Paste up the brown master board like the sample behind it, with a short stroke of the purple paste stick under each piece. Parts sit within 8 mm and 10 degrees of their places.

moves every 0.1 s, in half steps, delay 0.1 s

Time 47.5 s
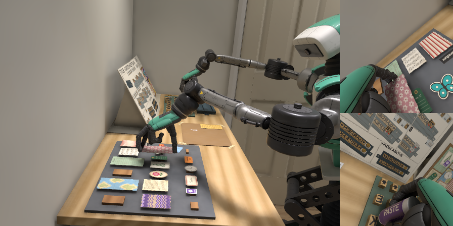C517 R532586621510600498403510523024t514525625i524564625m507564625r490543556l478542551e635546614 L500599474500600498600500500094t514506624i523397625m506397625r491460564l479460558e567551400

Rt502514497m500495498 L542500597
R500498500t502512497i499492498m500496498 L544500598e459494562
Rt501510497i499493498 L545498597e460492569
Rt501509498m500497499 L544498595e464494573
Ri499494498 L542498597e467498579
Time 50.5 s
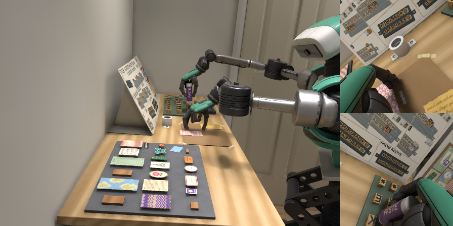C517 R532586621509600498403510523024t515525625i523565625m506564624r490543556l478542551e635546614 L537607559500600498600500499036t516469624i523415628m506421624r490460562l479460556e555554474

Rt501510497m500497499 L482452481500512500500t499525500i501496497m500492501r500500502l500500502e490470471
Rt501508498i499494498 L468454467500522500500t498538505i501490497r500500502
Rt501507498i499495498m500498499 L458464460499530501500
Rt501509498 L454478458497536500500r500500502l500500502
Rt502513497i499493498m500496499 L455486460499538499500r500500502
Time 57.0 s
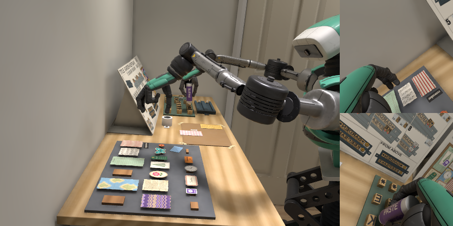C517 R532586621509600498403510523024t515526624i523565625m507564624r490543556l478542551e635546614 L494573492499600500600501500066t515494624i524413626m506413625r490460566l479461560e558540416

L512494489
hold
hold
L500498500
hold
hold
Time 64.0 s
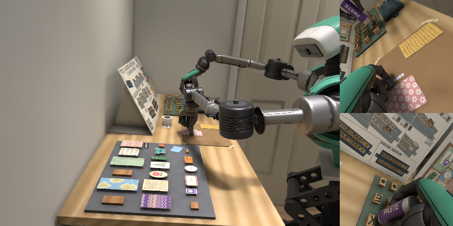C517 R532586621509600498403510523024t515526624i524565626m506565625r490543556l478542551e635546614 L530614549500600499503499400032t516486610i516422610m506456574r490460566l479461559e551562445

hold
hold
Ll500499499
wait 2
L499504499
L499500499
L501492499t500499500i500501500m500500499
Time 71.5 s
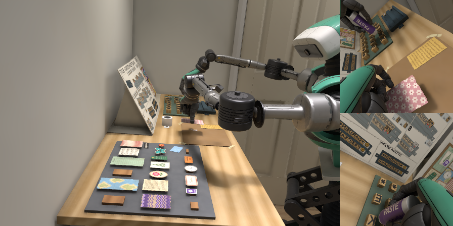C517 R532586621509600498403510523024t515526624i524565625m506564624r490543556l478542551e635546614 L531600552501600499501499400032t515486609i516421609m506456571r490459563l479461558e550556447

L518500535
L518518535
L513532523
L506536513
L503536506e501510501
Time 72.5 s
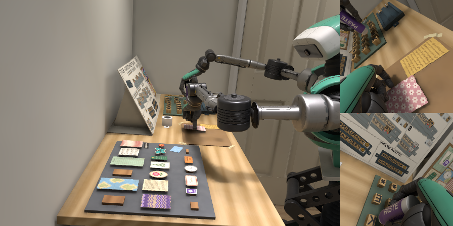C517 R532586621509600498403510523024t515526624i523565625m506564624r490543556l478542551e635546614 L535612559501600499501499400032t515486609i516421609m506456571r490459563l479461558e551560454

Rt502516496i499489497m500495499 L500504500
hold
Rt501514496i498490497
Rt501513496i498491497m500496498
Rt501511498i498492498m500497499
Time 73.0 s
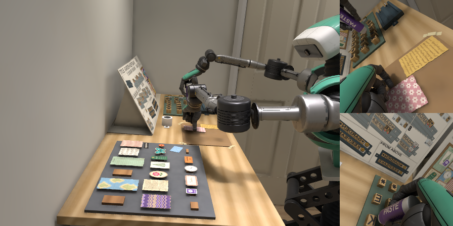C517 R532586621509600498403510523024t515526624i524565625m506564625r490543556l478542551e635546614 L535612559501600499501499400032t515486609i516421609m506456571r490459563l479461558e551560454

L501498499500498500500
Rt502515496i499490497m500495498 L500500497
L500504497
Rt501513497i499491498m500496499 L501506499
Rt501512497 L500504500
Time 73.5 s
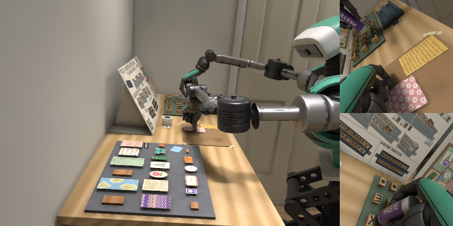C517 R532586621509600498403510523024t515526624i524565625m507564625r490543556l478542551e635546614 L535613559501600499502499400032t515486609i516421609m506456571r490459563l479461558e551561453

Rt501513497 L500504500
Rt501512497
Rt501511498i498492498m500497499
Rt501510498i499493498
Rt501509498m500498499
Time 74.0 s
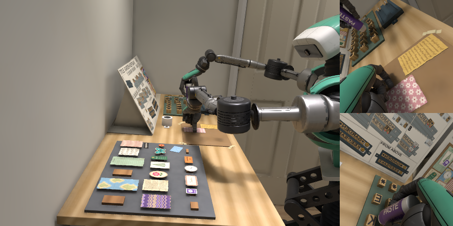C517 R532586621509600498403510523024t515526624i523565626m507564625r490543556l478542551e635546614 L535614559501600499502499400032t515486609i516421609m506456571r490459563l479461558e551561453

Rt501508498i499494498 Lt501499500i500501500
L500496500
L500492500t500500501i500499501
Rt501512498i499493498m500497499 L501490499t499501502i500498502
Rt501514496i499491497m500496498 L501492499t499504505i499495506
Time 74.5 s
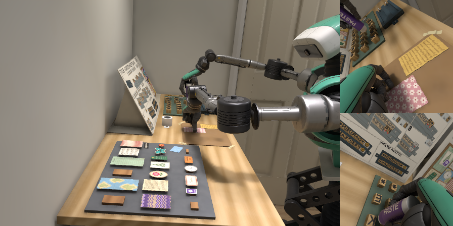C517 R532586621509600498403510523025t515525624i523565625m507564625r490543556l478542551e635546614 L535613559501600499502499400032t515486610i516421609m506456571r490459563l479461558e551561453

Rt501515496m500495498 L500494500t500503504i500495507m500500502r500500501l500500501
Li500497505r500500502l500500502
Lt500502502m500500502
Rt502516496i498490497 L501498499
Rm499494498 L501492499t500501501r500501501
L500486500m500500501
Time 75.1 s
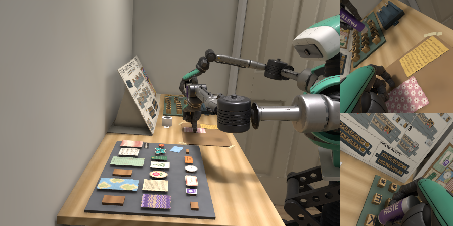C517 R532586621509600498403510523024t515526624i524565625m507564625r490543556l478542551e635546614 L535612559501600499502499400040t515490615i515415616m506456573r490459565l478461559e551560453

L500476500
Rm500495498 L499466496
L491462487
L484466479
L484480479
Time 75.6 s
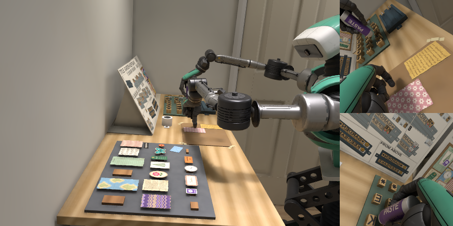C517 R532586621509600498403510523024t515526624i523565625m506564625r490543556l478542551e635546614 L533604557500600499502499400040t515490616i515416616m506456574r490460566l478461559e550557451

L488492484
hold
hold
L501498499
Le499492499
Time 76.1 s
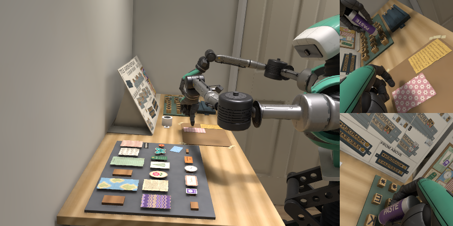C517 R532586621509600498403510523024t515526624i523565625m506564625r490543556l478542551e635546614 L531602554501600499502499400040t515490616i515416616m506456574r490460566l478461559e550557450

hold
hold
Rt500516496
Lt500502502i500497503m500500504
L500500500t501508506i503490507m499497521
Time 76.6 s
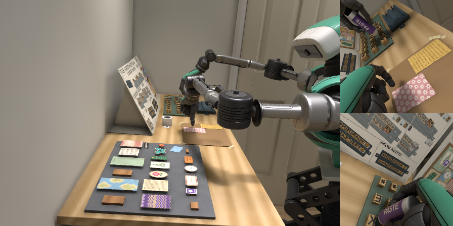C517 R532586621509600498403510523024t515526624i523565625m506564625r490543556l478542551e635546614 L531602554501600499502499400040t515491616i515415617m506456574r490460566l478461559e550556449

Lt500515508i504487508m499474543
Lt500518505i505483504m500449545
Li506490501m501444527
Lt501507500i505495500m501461508
Lt500503500i503499500m501482500
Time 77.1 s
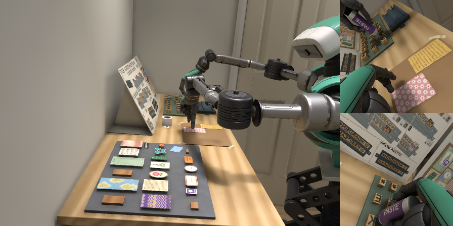C517 R532586621509600498403510523024t514526624i523565625m506564625r490543556l478542551e635546614 L531602554501600499502499400096t515511623i522395624m506404626r490460566l478461559e550556450

hold
L500498500t499496502i500502501m500503500
L500490500t500490501i500508501m500510500
L500482497t500489501i500511501m500511500
Rt503515496 L492476488t500493502i500505501m500501500
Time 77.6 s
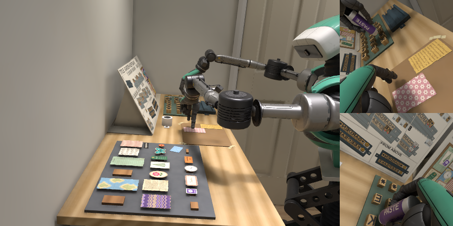C517 R532586621509600498403510523024t514526624i523565625m506564625r490543556l478542551e635546614 L531602554501600499502499400096t515509624i524398625m506399626r490460566l478461559e550556450

L481474476500498500500t500482503i500507501m500506500r500499498l500500498
R500498492 L469478460500490500500t500502500i500503500m500504500r499500500l501500500
R501500483 L459482449500480500500i500501499m500504500
R501500469t501516496 L453488443500470500500t500508498i500500499m500501500r500500501l500500501
R502500458 L453492443500464500500t500501499e505484452
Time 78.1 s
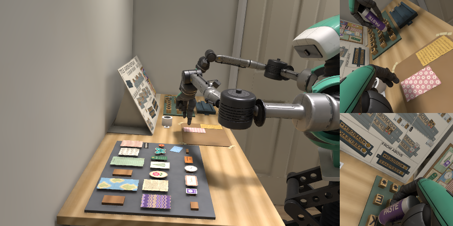C517 R532586619509600498403510523024t515526624i523565625m506564625r490543556l478542551e635546614 L523596545501600499512499401079t515502625i524407626m506407626r490460566l479461559e550554441

R501500442500496500500 L456496446499462501500t500498499
R502502428500494500500 L460496450500462503500t500498500
R504504412500492500500 L463500453500462500500t500494501i500504501m500504500
R503504402500490500500 L462498456500462500500t501478501i499512501m500512499r500500497l501500498
R502502395500490500500e483490491 L464498457499462501500t500499500i500501500m500501500r499500500l501500500
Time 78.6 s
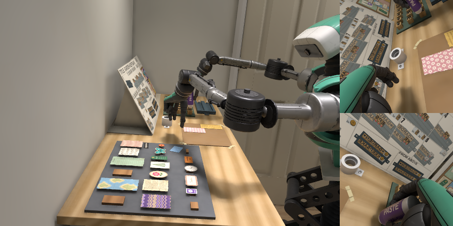C517 R532587603509600499402509520024t515526624i523565625m506564625r490543556l478542551e635546614 L513595532500600499543499410076t515499625i524408626m506408626r490460566l478461559e552551432

R504504391500488500500e478490488 L467498457499464501500t500491499i500503499m500503499r500500499l500500499
R502502390499486501500e477494486 L468498459499464501500t499511498i501492499m500493500r500500502l500500501
R502504393499486501500 L466498460500462503500m500495500
R503506397500488500500 L466498460501462501500r500500501
R503508405500490500500 L466500460500462500500t500504500
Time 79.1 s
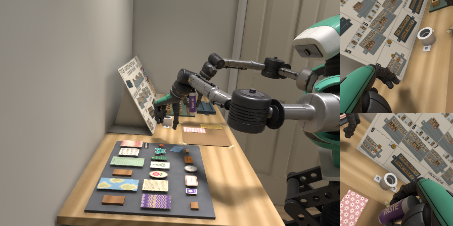C517 R532588574508600500401508508024t515526624i523565625m506564625r490543556l478542551e629544611 L503595521500600499571499430070t515495624i524409626m506410625r490460566l479461559e553550426

R503508414499492501500 L467500457499462501500e503490492
R502510422499492501500 L468498459499462501500e503488492
R502512434 L465498459499464501500
R501516445 L462500456500464500500
R500520459 L460498453500462500500
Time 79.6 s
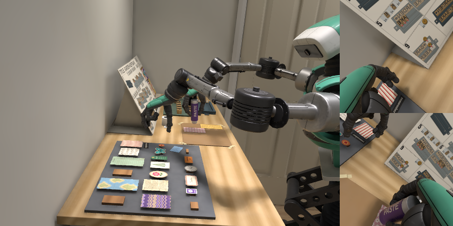C517 R533592550508600500400508501024t515526624i523565625m506564625r490543556l478542551e619544604 L493595509500600498592499462076t515499624i524408625m506408625r490460566l479461559e554548423

R503524470500498500500 L460498450499462501500
R502524485 L456500446499462501500
R502522496 L450502440499464501500
R500518500 L449504438499474501500e503496494
R500514500 L453506443500486500500
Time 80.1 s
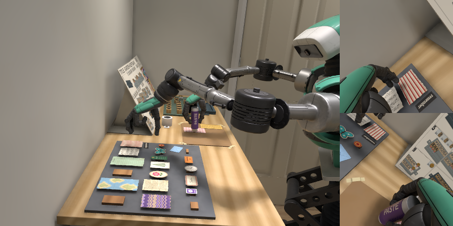C517 R533597545508600500400508500024t515526624i523565625m506564625r490543556l478542551e618546602 L482595495501600498600499492076t515499624i524408625m506408625r490460566l479461559e554549423

R500508500 L461508451500494500500
R500508500 L472516463
R500506500 L482516481
R503506500 L495516494
hold
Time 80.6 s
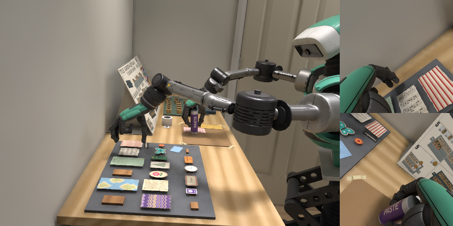C517 R533600545508600500400508500024t515526624i523565625m506564624r490543556l478542551e617548602 L473599484501600498600499499076t515499624i524408625m506408625r490460566l479461559e555550421

L500502500
R500502500
L500500500
R500502500
R493502501 L500504500
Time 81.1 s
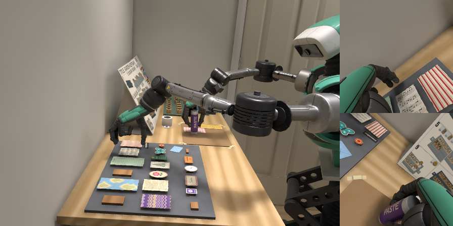C517 R533600545508600500400508500024t515526624i523565625m506564624r490543556l478542551e618548602 L473600484501600498600499499076t515499624i524408625m506408625r490460566l479461559e555550421

R487502501 L499512501
R482502501 L497522503
R480502499 L497530503
R480502499 L500532503
R482500501 L501528501
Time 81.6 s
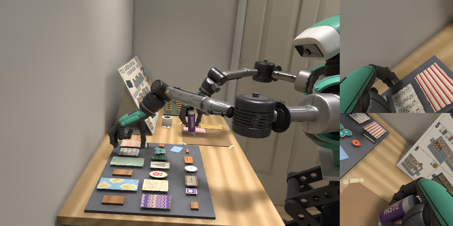C517 R529600545508600500400508500024t515526624i523565625m506564624r490543556l478542551e615548600 L472605484501600498600499499076t515499624i524408625m506408625r490460566l479461559e554553422

R489494502 L500518500
R496486501 L500512500
R501472507 L500504500501498501500
R505464517
R508464536 L501498501500500500500
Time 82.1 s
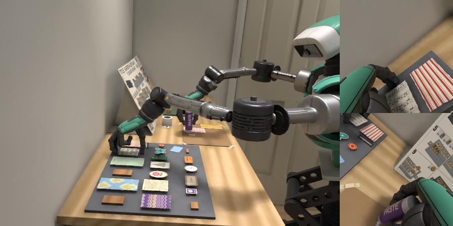C517 R527598546508600500400508500024t515526624i523565625m506564624r490543556l478542551e615547599 L472609484500600498600500500076t515499624i524408625m506408625r490460566l479461559e554554422

R509468551
R509478554 L500498500
R508486547
R507492531
R503494519
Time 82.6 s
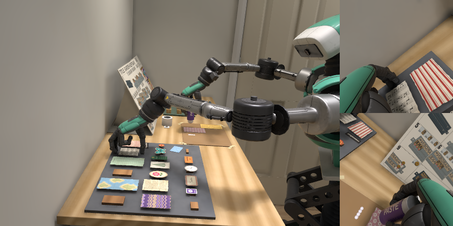C517 R529591558508600500400508500024t515526624i523565625m506564624r490543556l478542551e621545605 L472609485500600498600500500076t515499624i524408625m506408625r490460566l479461559e554554422

R502496509
hold
hold
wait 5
Lt500495500i500505500m500505500
hold
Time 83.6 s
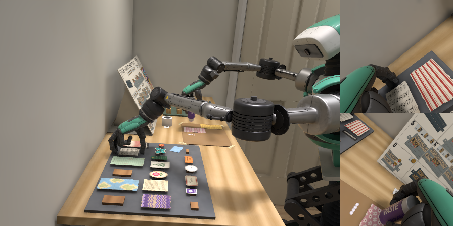C517 R530590560508600500400508500024t515526624i523565625m506564624r490543556l478542551e622545606 L472609484500600498600500500076t515499624i524408625m506408625r490460566l479461559e554554422

Lt500495500i500505500m500505500
Lt500495500i500505500m500505500
Lt500499500i499500500m500501500
Li499500500r500500499
Li500499500l500500499
Lt500498500i500501500m500501500
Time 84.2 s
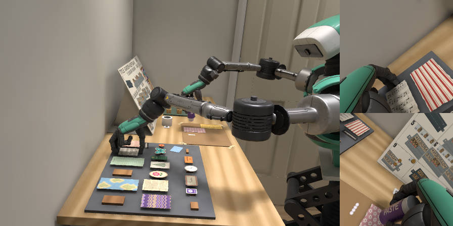C517 R530590560508600500400508500024t515526624i523565625m506564624r490543556l478542551e622545606 L472609484500600498600500500065t515493624i523413625m506413625r490460565l478461558e554554422

Lr500500499
Li500501500
L500496500t500499500
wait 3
L503496500
L503492500
L500486500e500488500
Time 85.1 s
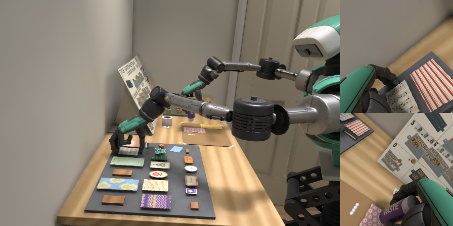C517 R530590560508600500400508500024t515526624i523565625m506564624r490543556l478542551e622545606 L472609485500600498600500500065t515493624i523413625m506413625r490460565l478461558e554554422

L500480500
R501498501 L500474500
L501474499
L501478499
L500484500
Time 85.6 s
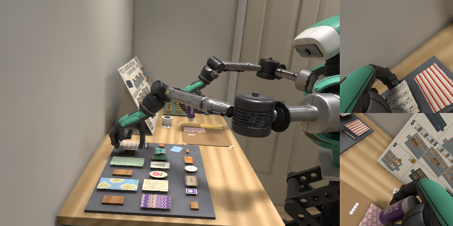C517 R530590560508600500400508500024t515526624i523565625m506564624r490543556l478542551e622545606 L472603484500600498600500500065t515493624i523413625m506413625r490460565l478461558e554551422

L500492500
hold
hold
R501498504 L504494502
R502498514 L508488506
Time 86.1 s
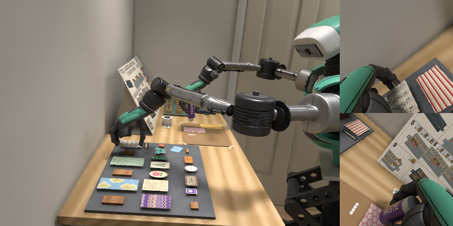C517 R530590561508600500400508500024t515526624i523565625m506564624r490543556l478542551e623545606 L473601485500600498600500500065t515493624i523413625m506413625r490460565l478461558e554550422

R503496527500502500500 L519488518
R502496538 L531492528
R503494551500504500500 L543494542
R504494561500506500500 L553496552
R504492575499508499500 L564498561e495492515
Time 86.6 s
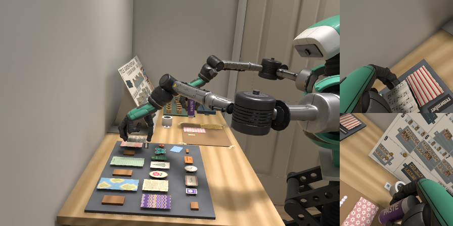C517 R530589570508600500400508503024t515526624i523565625m506564624r490543556l478542551e626545609 L480599492500600498600500500065t515493624i523413625m506413625r490460565l478461558e554550422

R504492588499512499500e528494515 L573498569e493490520
R507492591500514500500 L577498573e492492529
R506490589501512499500 L580498576500502500500e490494539
R505490582501510499500 L580500576
R504492572500508500500 L580500576
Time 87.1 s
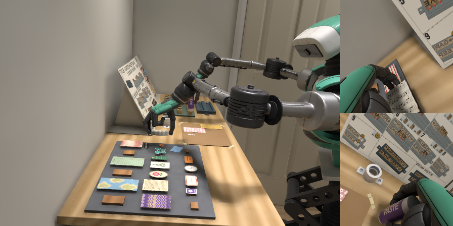C517 R532587595509600499401509514024t515526624i523565625m506564624r490543556l478542551e634545613 L502599513500600498600500499065t515493624i523414625m506413625r490460565l478461558e552548431

R504494561500506500500 L580500576
R502494552500504500500 L579500577e493494563
R502494541 L573504571e496494564
R503496533 L568506565e498498564
R502498523 L562510557500502500500
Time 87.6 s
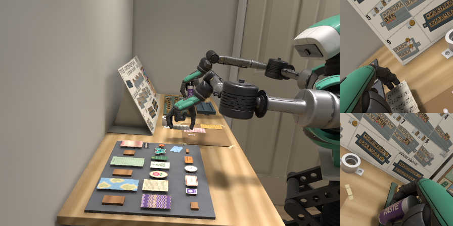C517 R533586609509600498402509517024t515526624i523565625m506564624r490543556l478542551e636545614 L522600533500600498600500499065t515493624i523414625m506413625r490460565l478461558e550548448

R501498513 L554516551
R501498507 L543522542
L531528531
L519530518
L508530506
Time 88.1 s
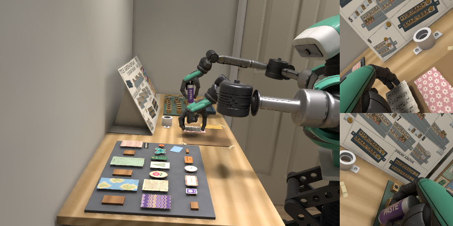C517 R533586611509600498402509517024t515526624i523565625m506564624r490543556l478542551e636546615 L533605543500600498600500498065t515493624i523414625m506413625r490460565l478461558e551550457

L503524500
L501516499
L500506500
hold
hold
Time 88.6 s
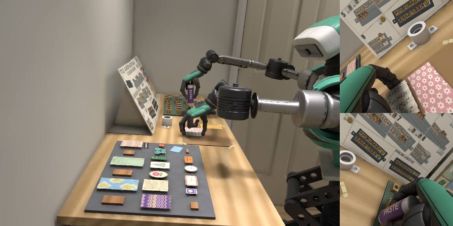C517 R533586611509600498402509517024t515526624i523565625m506564624r490543556l478542551e636545615 L533610543500600498600500498065t515493624i523414625m506413625r490460565l478461558e551553458

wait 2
L500496500t501500500m500501500
Lt500501500i500499500m500499500
L501494499t500502500i500498500m500498500e500490500
L501488499t500503500i500497500m500497500
L501480499t500504500i500495500m500495500
L500472497r500500501l500500501
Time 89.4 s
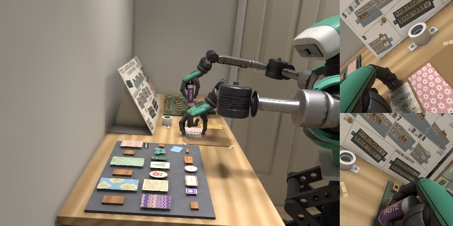C517 R533586611509600498402509517024t515526624i523565625m506564624r490543556l478542551e636545615 L533608543500600498600500498069t515496624i524411625m506411625r490460565l478461558e551551458

L495462494500498500500
L483456478500492500500
R500498497 L472458460500484500500
R500498492 L460466447500476500500l501500500
R501498483 L455476438500468500500e497488467
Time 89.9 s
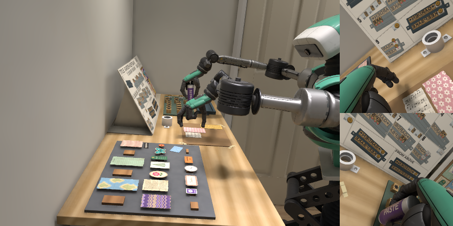C517 R533586610509600498402509517024t515526624i523565625m506564624r490543556l478542551e636545614 L529598537500600498600500506075t515498624i524408625m506408625r490460566l478461559e550548453

R503500473 L455486438500464500500e498490472
R503500462 L457492444500464500500e500496479
R504500448 L459494449500464500500e501496486
R505502434500498500500 L463496450500462500500
R508502420499496499500 L466498450500462500500
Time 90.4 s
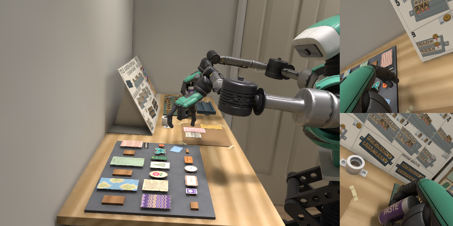C517 R533587600509600498402509517024t515526624i523565625m506564624r490543556l478542551e635545614 L517595522501600499592500539075t515498624i524408625m506408625r490460566l479461559e550546447

R507502410499494499500 L465500453499464499500e500486494
R507502401500492500500 L465500456497464500500e503470497
R508504398500492500500 L467498455499464501500e503472500
R508502396500492500500 L468498456500464500500e504474499
R509504394499490499500 L467498455500464500500e504478499
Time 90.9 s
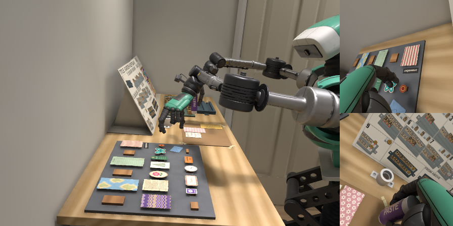C517 R535588575509600499401509511024t515526624i523565625m506564624r490543556l478542551e630544611 L507595509502600498574500568075t515498624i524408625m506408625r490460566l479461559e551541446

R508504396500490500500 L467498455500464500500e503482503
R506504400500492500500 L467500455500464500500e503482506
R507504407500494500500 L465498456499464501500e502486509
R508504414500494500500 L464498454499464501500e504488507
R507508421499494499500 L464498452500464500500e501496507
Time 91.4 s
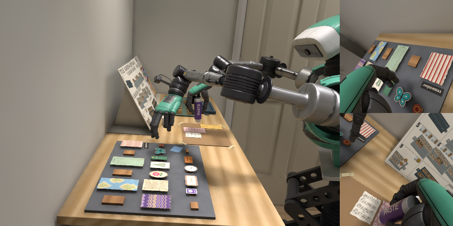C517 R537589548509600500401509503024t515526624i523565625m506564624r490543556l478542551e620543604 L498595497502600499547500588075t515498624i524408625m506408625r490460566l479461559e552537447

R505510431 L461498449500464500500e500506506
R504514439499498501500 L459500446500462500500e498514510
R504516448 L457500444500464500500e498514513
R503520462 L453500437499466501500e498512518
R503524476 L449502433499468501500
